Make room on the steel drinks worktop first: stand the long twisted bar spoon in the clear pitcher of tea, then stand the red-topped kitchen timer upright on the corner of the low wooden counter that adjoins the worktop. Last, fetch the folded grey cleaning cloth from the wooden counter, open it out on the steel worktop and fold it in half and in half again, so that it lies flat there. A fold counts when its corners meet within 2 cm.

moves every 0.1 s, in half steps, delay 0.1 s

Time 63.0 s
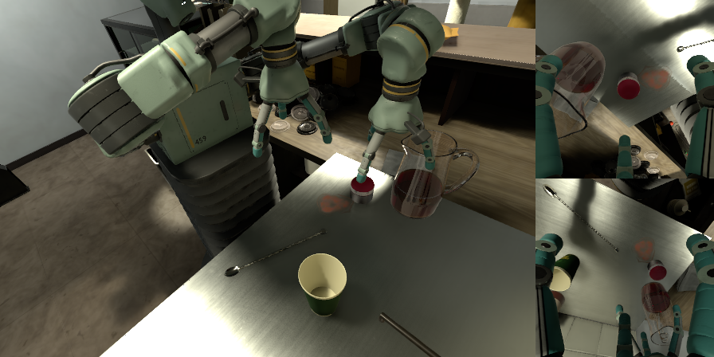C542 R499579367500600500581500559142t500418647i571541647m429541647e441536330 L550599360500600500419500441142t500582647i571459647m429459647e562552429

R496498502 L496498502
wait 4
R496498500
hold
hold
L496496500
Rt500501500i499500500m501500500 Lt500499500i499500500m501501500
R480494489500496500500t500509500i492496500m508496500 L486498498500494500500t500491500i492505500m508505500
R456492470500490500500t500512500i490494500m510494500 L471500493500484500500t500488500i490506500m510506500
R430488452500484500500t500511500i491494500m509494500 L454504490500476500500t500489500i490506500m510506500
R416486441500480500500t500508499i491495499m509495499 L443506486499472498500t500492500i491505500m509505500
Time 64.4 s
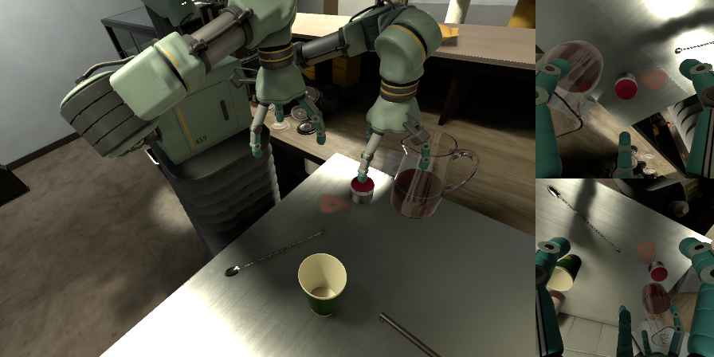C542 R494578364500600500579500562125t500429647i561535647m439535647e437535327 L547599360500600500423500436126t500571647i561465647m439465647e562552427

R411486439500478500500t500506500i491495500m509495500 L441510487500470500500t500494500i490506500m510505500
R411486439500478500500t500505500i491495500m509495500 L442514489500472500500t500495500i490506500m510505500
R412486441500478500500t500506500i490494500m510494500 L447518489500470500500t500495500i490505500m510505500
R412486441500480500500t500507500i490494500m510494500 L450522492500466500500t500493500i490506500m510506500
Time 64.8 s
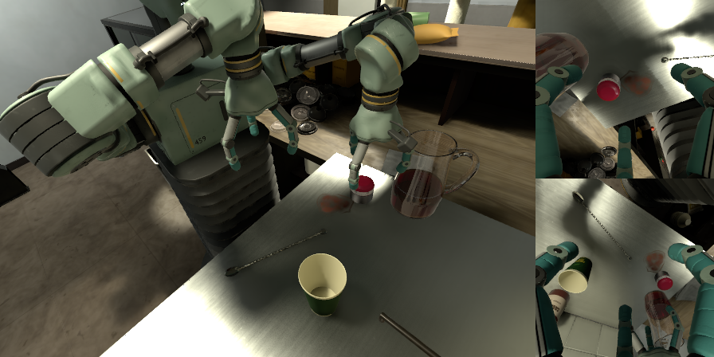C542 R481576354500600500571500571105t500436647i551530647m449530647e422534320 L538601357500600500434500425104t500564647i550471647m450471647e561555423

R413486438500480500500t500508500i490494500m510494500 L454524490500460500500t500492500i490506500m510506500
R411486439500480500500t500508500i490494500m510494500 L454528490500456500500t500492499i490506499m510506499
R411486439500478500500t500508500i490494500m510494500 L456530489500454500500t500492500i490506495m510506495
R412486441500478500500t500508500i490494500m510494500 L455534492500454500500t500492500i490506491m510506491
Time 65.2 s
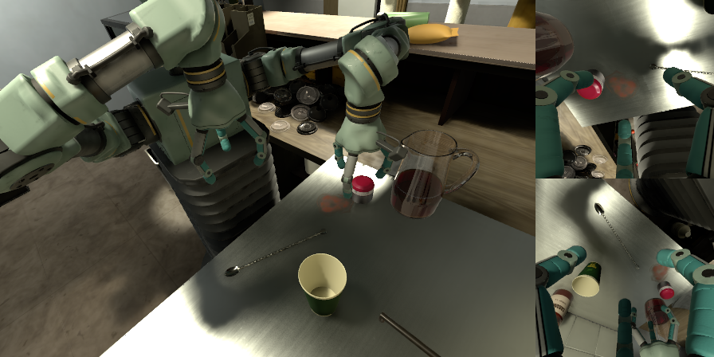C542 R467574344500600500562499578080t500446647i539523647m461523647e406534315 L531606356500600500452500412080t500554646i539478646m461477646e560559419

R414486440498478501500t500508500i489494500m511494500 L457536491500454500500t500491500i489506487m511507487
R414486440498480501500t500511500i494497500m505497500 L457536493500456500500t500489497i490506490m510506490
R414486440498480501500t500512500i495497500m505497500 L459536492500456500500t500488492i490505494m510506494
R414486440500480500500t500512500i497498500m503498500 L457538493500456500500t500488489i491505498m509505498
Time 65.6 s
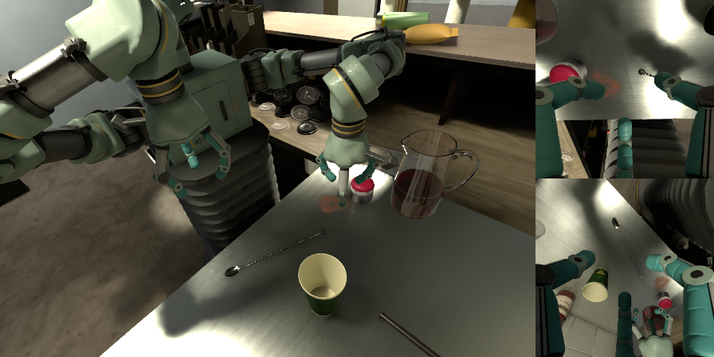C542 R454572334500600500553500585059t500458647i530518647m469518647e390534314 L525612354500600500475500403051t500542644i526485633m474485633e559564414

R414486440500478500500t500501499i497498499m503498499 L457538493500456500500t500488488
R414486440500478500500t500508498i487493496m513492496 L457538493500456500500t500490493i495503500m505503500e488550468
R414488440500478500500t500505500i499500500m501500500 L459538492500458500500t500492497i496503500m504502500
R414486440498478501500t500510498i491495497m510495497 L459538492500458500500t500494499m503502500
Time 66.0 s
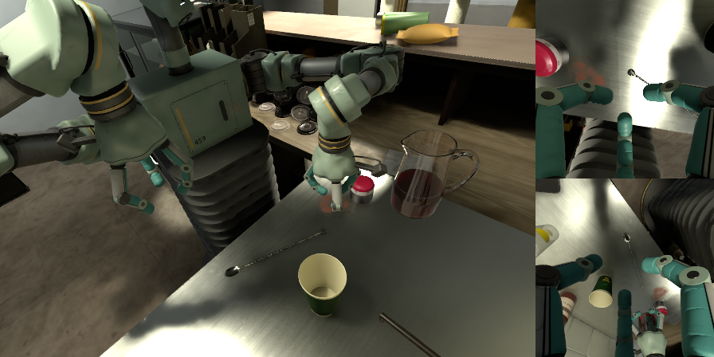C542 R440571324501600501543499590041t500467646i522513645m478513645e374535315 L518618352500600500499500400032t500528633i519489633m481489633e557571409

R415486442498478501500t500517495i483490492m517490492 L459538492500456500500t500495500
R415486442498478501500t500499501i504502501m496502501 L459538492500456500500t500495500
R415486442498480501500i509505503 L459538492498456501500t500497499i499500499m501501499
R415486442500480500500 L460538494498458501500t500495497i494503496m506503496
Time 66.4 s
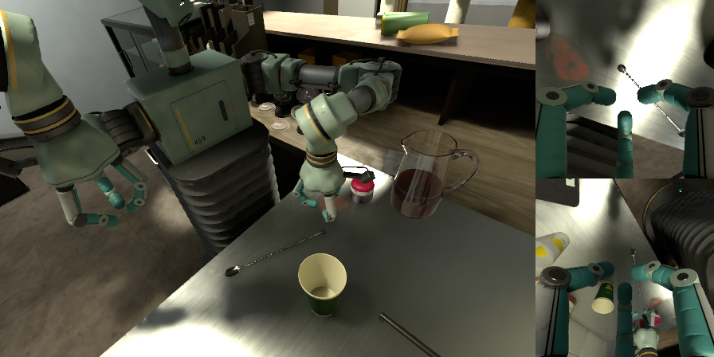C542 R427569314501600500532500595035t500472646i521512645m479512645e361536319 L512624351500600500523500403025t500522633i517491633m483491633e554578405

R431488454500482500500 L467530495500466500500t500497500i499500500m501500500
R456492471t500499500 L479518498500478500500t500497499i496502498m504502498
Lt500494498i492504496m507504496
Lt500500501i502499501m498499501
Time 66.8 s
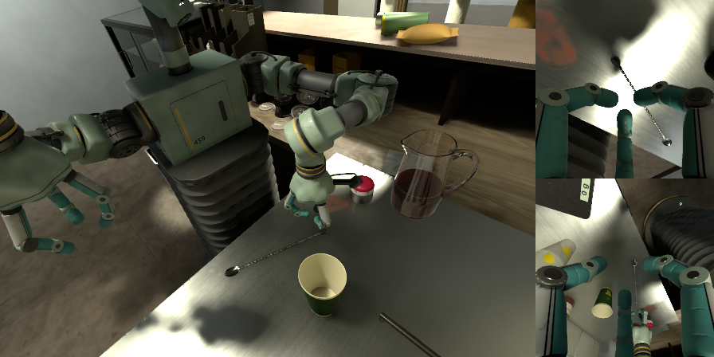C542 R418568308501600501524499597047t500468647i527516646m473516646e354536322 L507629350500600500537500407015t500518631i512493630m488493630e553582402

hold
hold
Lt500501501
hold
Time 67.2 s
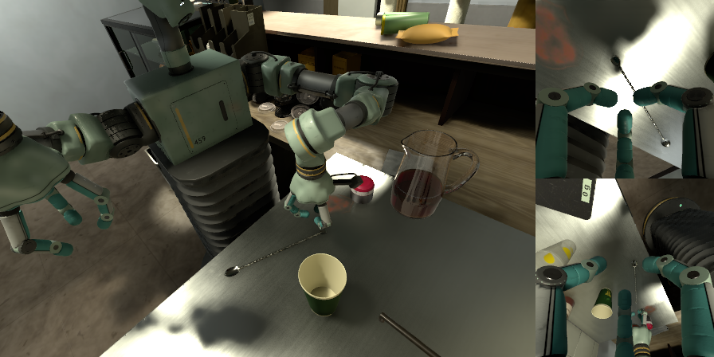C542 R418568308501600500524499597047t500468647i527516646m473516646e354536322 L508629350500600500537500407021t500519633i516491632m484491632e553582402

R500494504 L498496505
R501494506 L498494505
hold
hold
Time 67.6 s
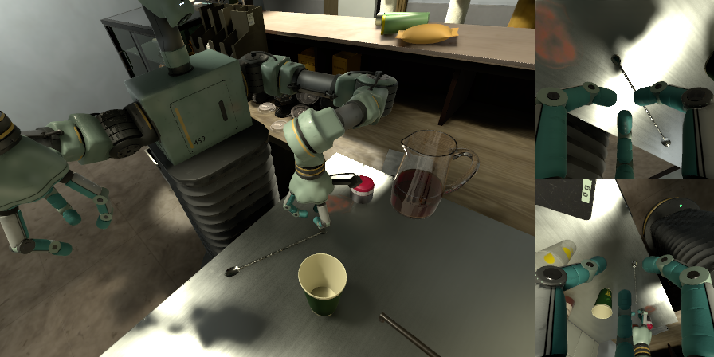C542 R418568308501600500524499597047t500468647i527516646m473516646e354536322 L507628350500600500537500407021t500519633i516491632m484491632e553582402

hold
R500496504
hold
L502502504
L500524504
L501548506
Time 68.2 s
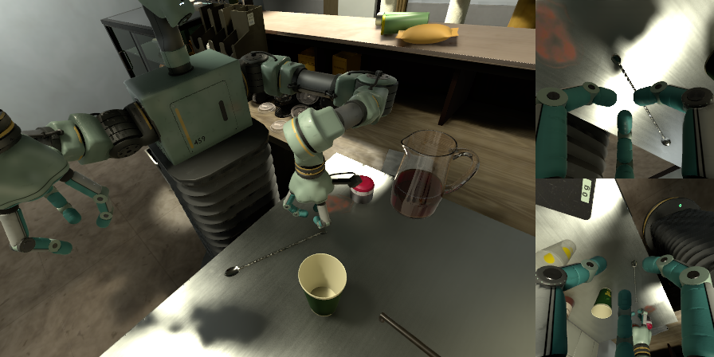C542 R418567308501600500524499597047t500468647i527516646m473516646e354536322 L507629350500600500537500407021t500519633i516491632m484491632e553582402

L499570507
L499576507500502500500
L499574507
L499566507
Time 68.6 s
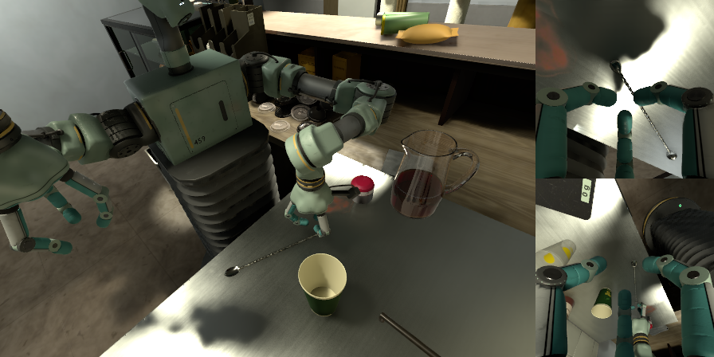C542 R418567308501600500524499597047t500468647i527516646m473516646e354536322 L507640351500600501537501407021t500519633i516491632m484491632e553590403

L500552504
L500540504
L502530504
L502524504
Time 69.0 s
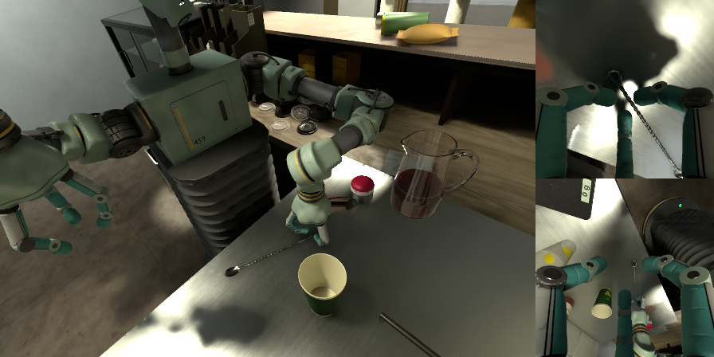C542 R418567308501600500524499597047t500468647i527516646m473516646e354536322 L507648351500600501537501407021t500519633i516491632m484491632e552595404

L501516502
hold
hold
Lt500496501i497502501m503502501
L500504504500500500500t500495501
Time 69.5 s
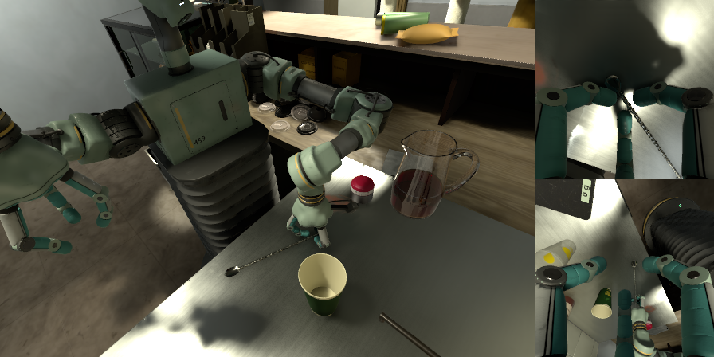C542 R418567308501600500524500597047t500468647i527516646m473516646e354536322 L507650351500600500537500407021t500519632i516491632m484491632e552596404

Li496502501m504502501
L500504504t500496500i496502500m504502500
Lt500496500i496502500m504502500
Li496502500m504502500
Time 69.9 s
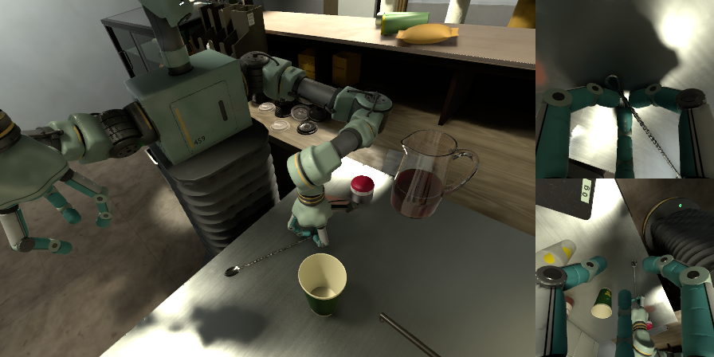C542 R418567308501600500524499597047t500468647i527516646m473516646e354536322 L507650351500600500537500407010t500513632i512493632m489493632e552596404

Lt500496501i496502501m503502501
Lt500501501i497502501m503502501
Li496503501m504503501
Li496503500m504503500
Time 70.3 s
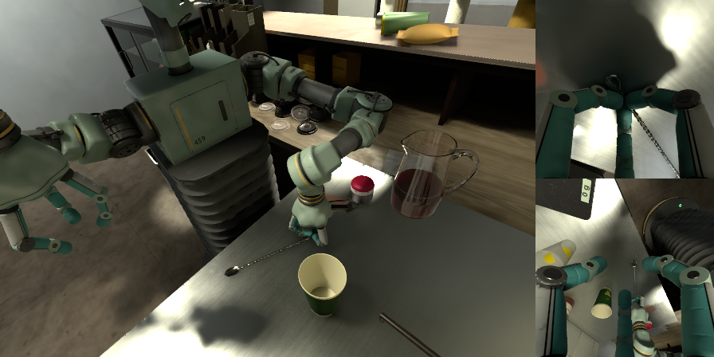C542 R418567308501600500524499597047t500468647i527516646m473516646e354536322 L507650351500600500537500407004t500511633i508495633m492495633e552596404

Li496503500m504503500
Lt500497499i498501498m502501498
Lt500495497i496502496m504502496
hold
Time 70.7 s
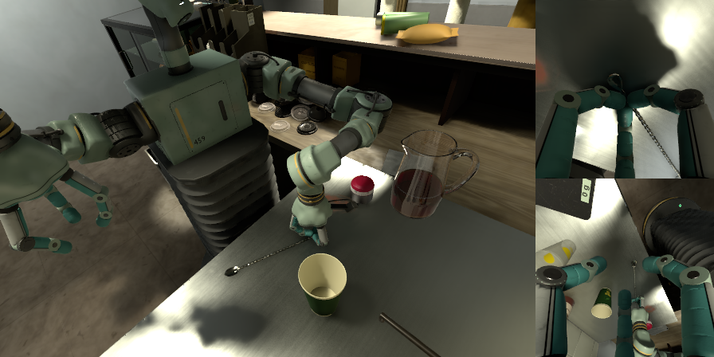C542 R418567308501600500524500597047t500468647i527516646m473516646e354536322 L507650351500600500537500407002t500512633i507496633m493496633e552596404

Lt500496498
hold
Li495503497
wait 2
L500494504
L500484504
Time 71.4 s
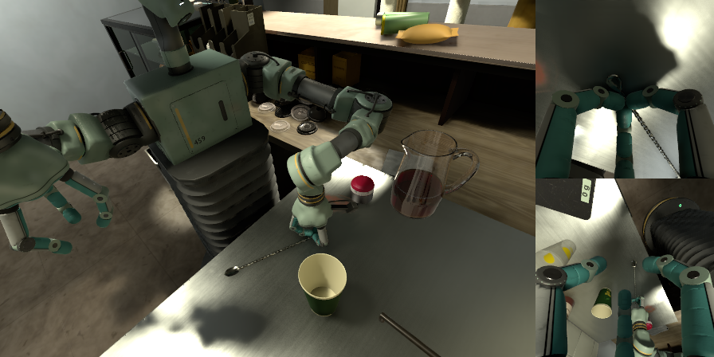C542 R418567308501600500524500597047t500468647i527516646m473516646e354536322 L507650351500600500537500407003t500511632i507495632m493495632e552596404

L500476504
L499468503e501488497
L501464502
L501458502
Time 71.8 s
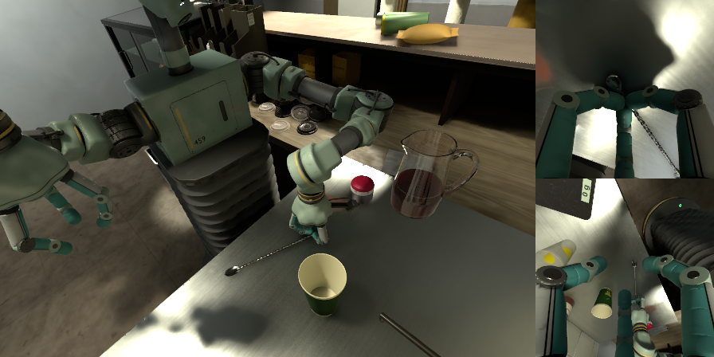C542 R418567308501600500524499597047t500468647i527516646m473516646e354536322 L507647351500600500537500407002t500510632i507495632m493495632e552594404

L506444504
L508432503
L511420504
L511416504
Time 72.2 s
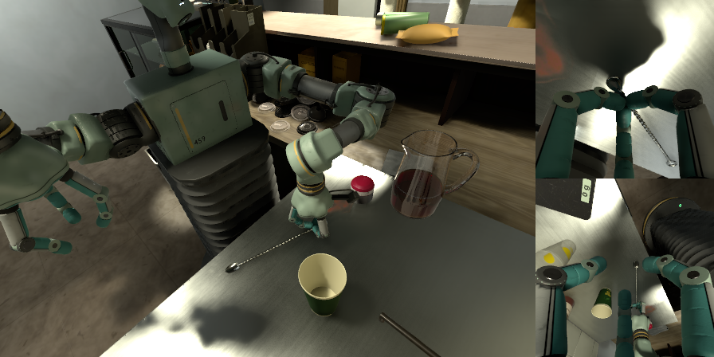C542 R418567308501600500524499597047t500468647i527516646m473516646e354536322 L508638351500600500537500407002t500510632i506495632m493495633e553588404

L511414506
L510420507
L507440506t500496498m505505496
Lt500495497i495504496m506505495
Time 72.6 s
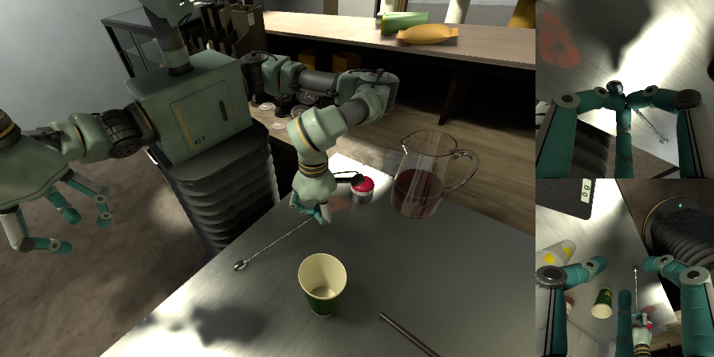C542 R418567308501600500524499597047t500468647i527516646m473516646e354536322 L509626351500600500537500407002t500511632i506495632m494495632e554579404

Li494504495
Lt500494496i493505494m507506494
hold
Lt500493495i492506493m508506493
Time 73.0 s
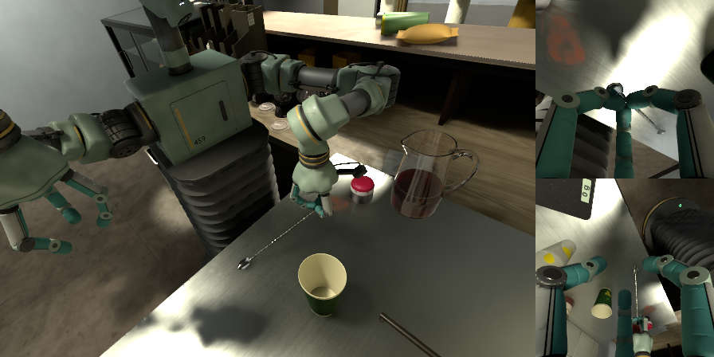C542 R418567308501600500524499597047t500468647i527516646m473516646e354536322 L510623351500600500537500407002t500511632i506496632m494495632e554578404

L502478504502500490500t500492495i491506493m509507492
L507446506510500474500i490506492
L510414507516500458500t500491494m510508491
L513396509522500446500i489507491
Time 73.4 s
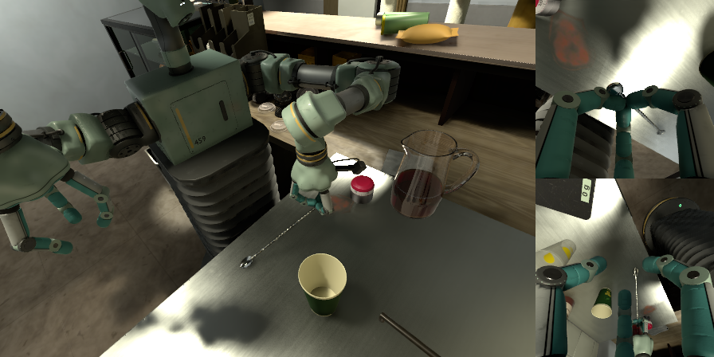C542 R418567308501600500524500597047t500468647i527516646m473516646e354536322 L511617352510599504537500407001t500510632i506496632m494495632e551569401

L513394509522500442500m511508490
L514396511523500439500t500490493i488508489m512509489
L516404510523500439500
L516410510524500441500t500489492i487508488m513509488e381362479
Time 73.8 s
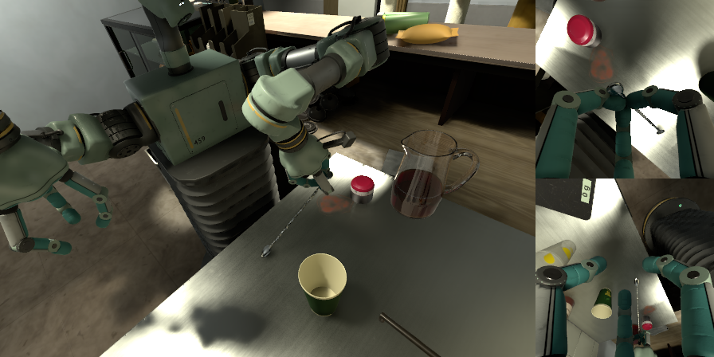C542 R418567308501600500524499597047t500468647i527516646m473516646e354536322 L514601353541590516536500407001t500510632i506496632m495495632e537544395

L516418510524500441500e374378482
L516426510522500442500t500488492i486509487m514510487e372396483
L517434512521500440500e373422480
L518440511521500440500t500487490i485510485m515511485e378444478
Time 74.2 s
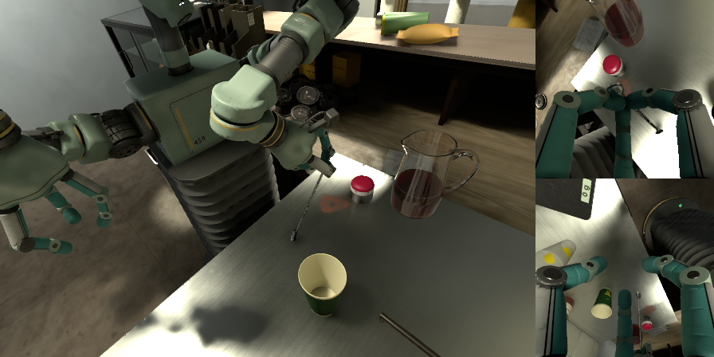C542 R418567308501600500524499597047t500468647i527516646m473516646e354536322 L517589354567569526536500407001t500510632i506496632m495494632e518526393

L516454510519500450500
L510470508t500486490i483510484m516512484
L506484504506500484500
Lt500485489i482511483m517512483
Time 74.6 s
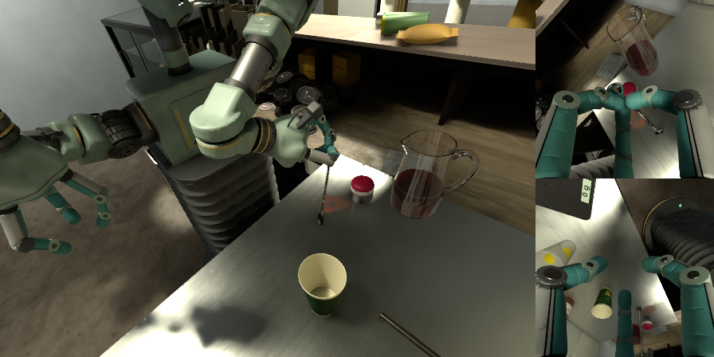C542 R418567308501600500524499597047t500468647i527516646m473516646e355536322 L519583355580551531536500407001t500510632i506496632m495494632e506521391

Lt500485488i482512481m517513481
L500498504
L501492506500502500500
L513460509500514500500
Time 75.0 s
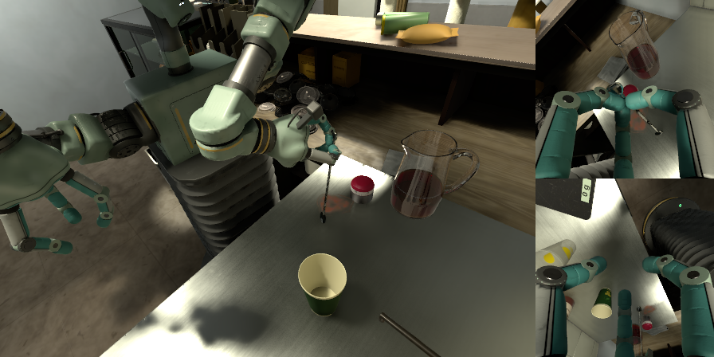C542 R418567308501600500524499597047t500468647i527516646m473516646e355536322 L520582355581550532536500407001t500510632i506496632m495494632e505521391

L530420513499530498500
L545390517499542498500
L556378523498548496500
L566378525498548496500
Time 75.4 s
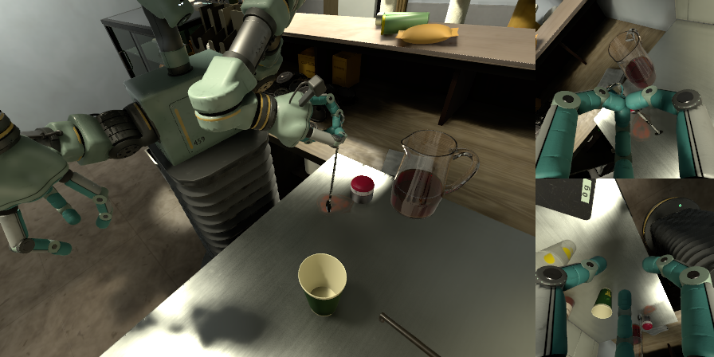C542 R418567308501600500524499597047t500468647i527516646m473516646e355536322 L525569357585549516519500402001t500510632i506496632m495494632e509511403

L572380524498548496500
L579384524498548496500e570462626
L581386525498548496500e575476628
L579384524498546495500e571486624
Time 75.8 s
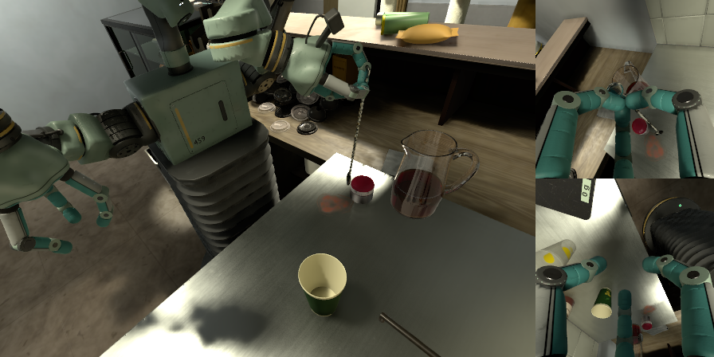C542 R418567308501600500524499597047t500468647i527516646m473516646e355536322 L537550359587548493492499400001t500510632i506496632m495494632e518503423

L575382525498542495500e562494619
L578388526498542496500
L587400529498544496500
L606432531497552497500
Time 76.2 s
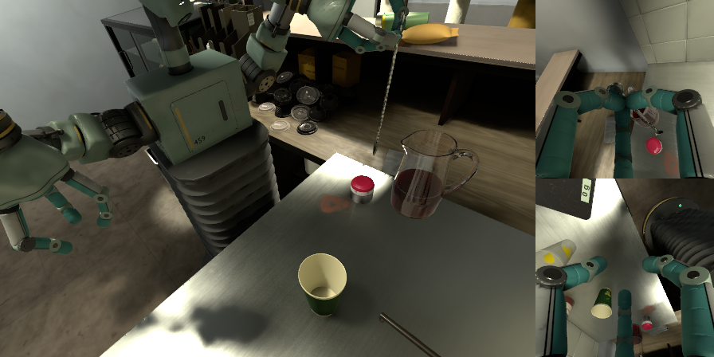C542 R418567308501600500524499597047t500468647i527516646m473516646e354536322 L549533362584546472469499405001t500510632i506496632m495494632e529503443

L624462536496558495500
L635486538496560495500
L634496539496558495500
L597498531497542497500
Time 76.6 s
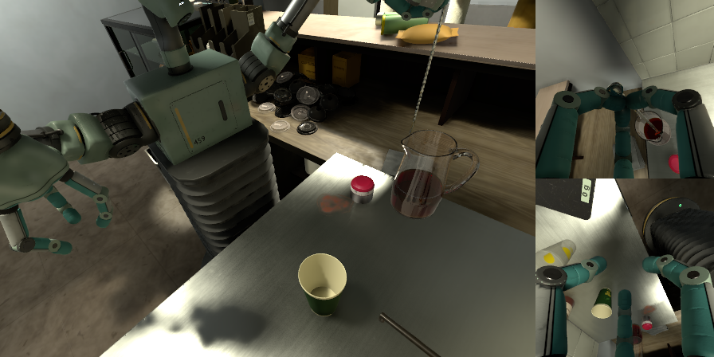C542 R418567308501600500524499597047t500468647i527516646m473516646e354536322 L569529366572544446441498419001t500510632i506496632m495494632e548518463

L555498519497524497500
L517496508
hold
hold
